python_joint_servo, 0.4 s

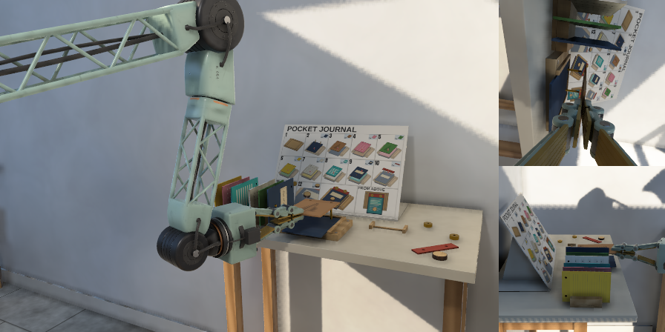R joints 18 72 126 2 -107 -90, 852 -281 74, 94 -35 -2, 2 0 100, 3. Torso joints 157. Base. Camera -139 -732 423, 85 50 -19, 50 -87 -4
arm.servo_j([0.314, 1.257, 2.195, 0.041, -1.860, -1.567])
arm.gripper.move(0.003)
torso.move(0.157)
base.move(0.000, 0.000, 0.000)

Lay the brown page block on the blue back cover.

arm.servo_j([0.313, 1.262, 2.190, 0.042, -1.864, -1.566])
arm.gripper.move(0.000)
